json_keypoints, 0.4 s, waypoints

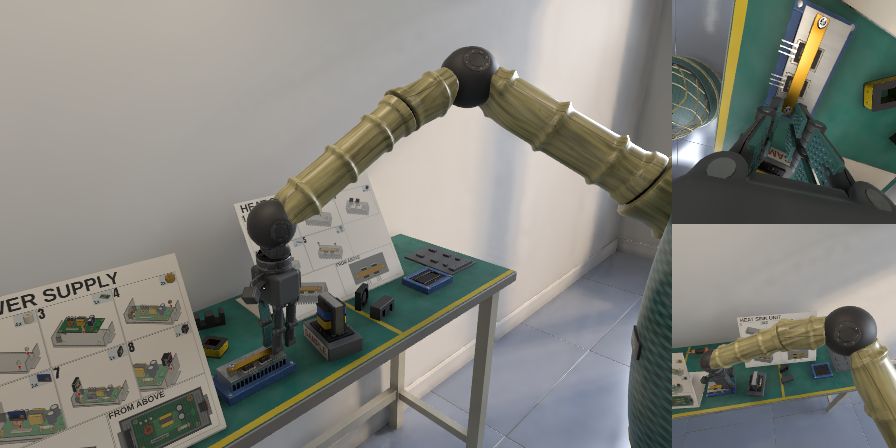R 787 97 69, 1 0 -100, 93 -36 1, 16. Base. Camera 359 738 566, 40 -85 -33, -91 -42 -2
{"arm": {"points": [785.6, 97.2, 188.7, 769.5, 103.3, 68.6, 803.6, 90.3, 68.9]}, "base": [0.0, 0.0, 0.000]}

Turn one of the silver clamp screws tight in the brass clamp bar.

{"arm": {"points": [788.0, 97.6, 192.1, 767.0, 101.0, 72.0, 809.3, 92.9, 72.1]}, "base": [0.0, 0.0, -0.001]}
